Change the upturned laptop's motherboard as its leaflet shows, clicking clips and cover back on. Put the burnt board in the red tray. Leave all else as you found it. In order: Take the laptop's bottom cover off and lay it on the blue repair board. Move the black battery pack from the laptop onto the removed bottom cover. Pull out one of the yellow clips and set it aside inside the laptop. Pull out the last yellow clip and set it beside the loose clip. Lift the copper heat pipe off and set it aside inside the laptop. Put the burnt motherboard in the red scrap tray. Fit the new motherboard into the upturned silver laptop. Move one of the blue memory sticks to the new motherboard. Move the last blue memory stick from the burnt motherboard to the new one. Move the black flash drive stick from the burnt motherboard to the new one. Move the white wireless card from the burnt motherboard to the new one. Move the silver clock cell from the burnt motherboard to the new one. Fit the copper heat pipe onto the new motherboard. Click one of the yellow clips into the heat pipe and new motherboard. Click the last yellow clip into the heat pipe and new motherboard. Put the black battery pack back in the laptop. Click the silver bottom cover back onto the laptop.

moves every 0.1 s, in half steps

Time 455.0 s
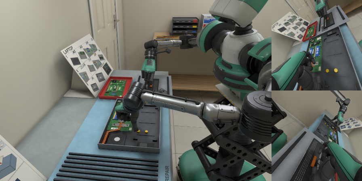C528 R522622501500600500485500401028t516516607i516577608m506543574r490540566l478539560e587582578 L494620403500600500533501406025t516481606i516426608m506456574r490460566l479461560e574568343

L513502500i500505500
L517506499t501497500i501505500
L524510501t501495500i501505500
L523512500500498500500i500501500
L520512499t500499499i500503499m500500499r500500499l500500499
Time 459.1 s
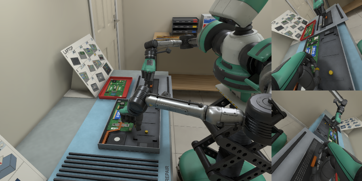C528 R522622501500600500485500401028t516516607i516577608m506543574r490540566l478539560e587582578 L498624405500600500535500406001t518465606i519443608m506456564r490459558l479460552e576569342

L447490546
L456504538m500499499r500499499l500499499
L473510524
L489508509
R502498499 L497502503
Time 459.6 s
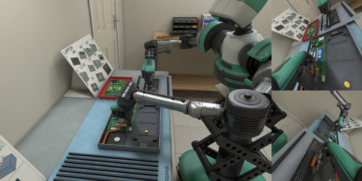C528 R522622501500600500485500401028t516516607i516577608m506543574r490540566l478539560e587582578 L488624412501600500535500406001t518465606i519443608m506455562r490458556l478458551e567570350

hold
hold
L498504501e498494501
L497508500
L497508500
hold
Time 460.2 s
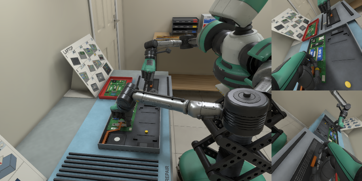C528 R522622501500600500485500401028t516516607i516577608m506543574r490540566l478539560e587582578 L488625412500600500535500406001t518465606i519443608m506455562r490458556l478458551e567569350

hold
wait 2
L500502500
L500506500
L501508502
hold
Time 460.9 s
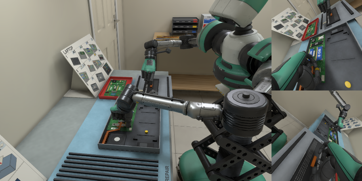C528 R522622501500600500485500401028t516516607i516577608m506543574r490540566l478539560e587582578 L488626412500600500535500406001t518465606i519443608m506455562r490458556l478458551e566570351

hold
hold
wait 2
L500500500t501489494i502511493m500501502r500499501l500500501
L500502500t502481489i503517488
L500506500t503478486i504520485m500500501r500499500
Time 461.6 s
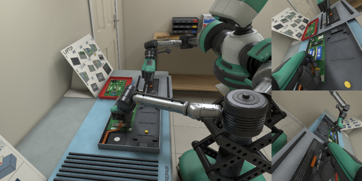C528 R522622501500600500485500401028t516516607i516577608m506543574r490540566l478539560e587582578 L488627412500600500535500406001t518465606i519443608m506456564r490457557l478458551e566570350

L500510500t503477486i504521485
L500516500m500499499
L500522500l500500499
L500524500t503478486
L500520500
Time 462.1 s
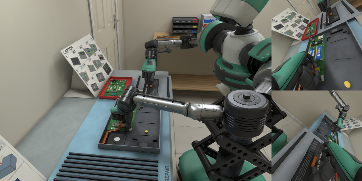C528 R522622501499600500485500401028t516516607i516577608m506543574r490540566l478539560e587582578 L488627412499600500535501406001t518465605i519443608m506455563r490457557l478458551e567571351

L500512500
L500502500
L500496500
L500490500
L500490500
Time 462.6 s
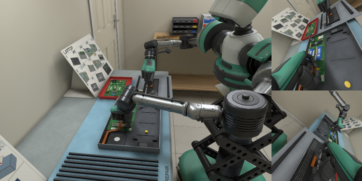C528 R522622501500600500485500401028t516516607i516577608m506543574r490540566l478539560e587582578 L488627412500600500535500406001t518465607i519444609m506455563r490457556l478458551e566571351

Li505521483r500500499
hold
hold
Lt501488493i502512492
Lt500500499i501500500r500500501
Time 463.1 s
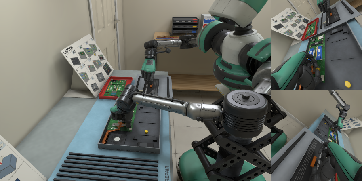C528 R522622501500600500485500401028t516516607i516577608m506543574r490540566l478539560e587582578 L488627412500600500535500406000t518465607i522444609m506455563r490457556l478458551e567571350

L501492502t500501500i500499500
Lt500502500i496497500
Lt500503500i498497500
Lt500503500i498497500
Lt500506500i499493499m500501504r500501502l501501503
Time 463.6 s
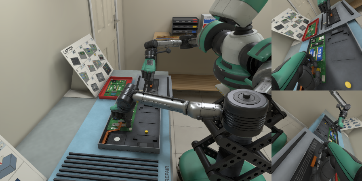C528 R522622501500600500485500401028t516516607i516577608m506543574r490540566l478539560e587582578 L488626412500600500535500406005t518468607i519441609m506455563r490457557l478458551e567570350

Lt500503499i499494499m500500506r500503504
Lm500500506r500502506l501502506
Lm500500506r500500504l500501503
L502494499m500501505r500500504
L502484499m500501504l500500502
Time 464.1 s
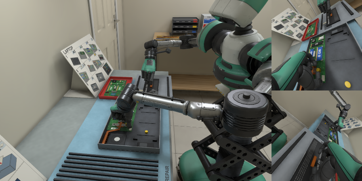C528 R522622501500600500485500401028t516516607i516577608m506543574r490540566l478539560e587582578 L488626412500600500535500406010t518471606i518435608m506456572r490459563l478460556e567570350

L507476497
L518474491r500500502
L538478480l500500502
L559486468e550486454
L571496461e561486448
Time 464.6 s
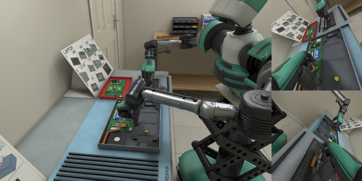C528 R522622501500600500485500401028t516516607i516577608m506543574r490540566l478539560e587582578 L495620409500600500535500406010t518471606i518435608m506456574r490459566l478460559e573568344

L571502461
L559510468
L538512480
L520512489
L507506497
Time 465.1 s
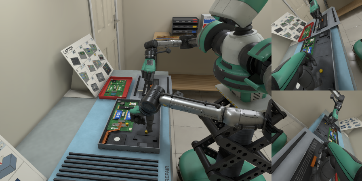C528 R522622501500600500485500401028t516516607i516577608m506543574r490540566l478539560e587582578 L508622402500600500535500406010t518471606i518435608m506456574r490459566l478460559e584567336

hold
hold
L500510500
L500520500
L501526502
L501524502
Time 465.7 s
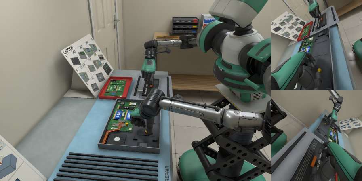C528 R522622501500600500485500401028t516516607i516577608m506543574r490540566l478539560e587582578 L508626402500600500535500406010t518471606i518435608m506456574r490459566l478460559e584568337

L500520500
L500516500
L500510500
hold
Lt499500500
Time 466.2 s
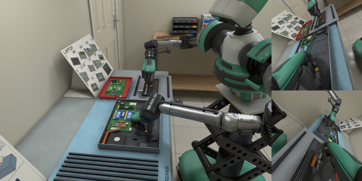C528 R522622501500600500485500401028t516516607i516577608m506543574r490540566l478539560e587582578 L508629402500600500535500406010t518471606i518435608m506456574r490459566l478460559e584569337

Lt499495500i500506499
hold
hold
Li500505500
hold
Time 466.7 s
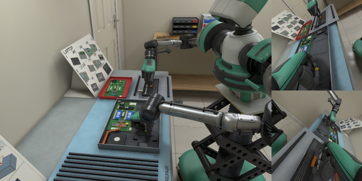C528 R522622501500600500485500401028t516516607i516577608m506543574r490540566l478539560e587582578 L508629402500600500535500406002t517466606i518442608m506456574r490459566l478460559e584569337

Lt500499500i500505500
Lt500501500i500501499
Lt501498499i501503498m500500498r500500498l501500498
Lt501496498i501504497m500500497r500500497
Lm500500497l501499497
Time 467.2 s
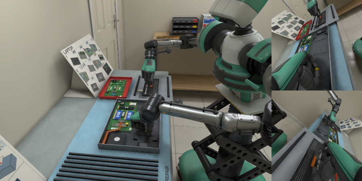C528 R522622501500600500485500401028t516516607i516577608m506543574r490540566l478539560e587582578 L508629402500600500535500406001t518466605i519443607m506456572r490459564l479460557e584570337

Lt501494498i501506498m500500497r500500497
Li501506497m500500497r500500497l500500498
Lm500500497l500500498
Lm500500497r500500497l500500498
hold
L500494500m500500497r499500497l500499498
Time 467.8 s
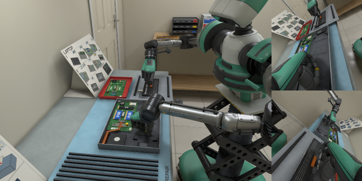C528 R522622501500600500485500401028t516516607i516577608m506543574r490540566l478539560e587582578 L508629402500600500535500406001t518465606i519443608m506456567r491460559l479460554e584570337

L500484500
L491472502
L476468509m500499498r500499499l500499498
L451472519
L429480529e437494543
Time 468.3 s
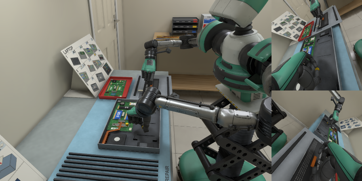C528 R522622501500600500485500401028t516516607i516577608m506543574r490540566l478539560e587582578 L503624403500600500535500406001t518465606i519443608m506455564r490459557l478458551e580569339

L412488535i501506497r500499499
L406494537
L410500534
L418502532500500503500
L435504527
